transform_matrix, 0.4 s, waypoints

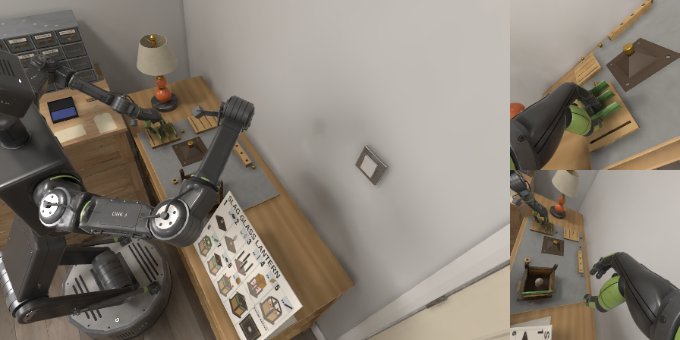R 523 -261 433, 0 1 -100, 65 76 0, 41, tips 15 19 124, 24 75 126, 6 75 125, -10 41 66, -22 39 59. L 483 259 59, 6 -1 -100, -98 18 -7, 13, tips 15 -33 124, 24 -61 126, 7 -61 125, -9 -40 66, -22 -40 59. Base. Camera 101 -791 1130, 44 43 -78, 77 -64 8
right matrix: -0.762 0.648 -0.003 0.523 0.648 0.762 0.009 -0.261 0.008 0.005 -1.000 0.433; gripper: 0.041; thumb: 0.015 0.019 0.124; index: 0.024 0.075 0.126; middle: 0.006 0.075 0.125; ring: -0.010 0.041 0.066; little: -0.022 0.039 0.059
left matrix: -0.180 -0.982 0.065 0.483 -0.984 0.180 -0.010 0.259 -0.002 -0.065 -0.998 0.059; gripper: 0.013; thumb: 0.015 -0.033 0.124; index: 0.024 -0.061 0.126; middle: 0.007 -0.061 0.125; ring: -0.009 -0.040 0.066; little: -0.022 -0.040 0.059
base: 0.000 0.000 0.000

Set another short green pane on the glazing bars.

right matrix: -0.762 0.648 -0.003 0.522 0.648 0.762 0.010 -0.261 0.009 0.006 -1.000 0.433; thumb: 0.014 0.019 0.124; little: -0.021 0.039 0.058
left matrix: -0.182 -0.981 0.062 0.483 -0.983 0.182 -0.008 0.259 -0.003 -0.062 -0.998 0.053; gripper: 0.012; thumb: 0.015 -0.035 0.124; index: 0.024 -0.058 0.126; middle: 0.007 -0.058 0.125; ring: -0.010 -0.040 0.065; little: -0.021 -0.040 0.059
base: 0.000 0.000 0.001
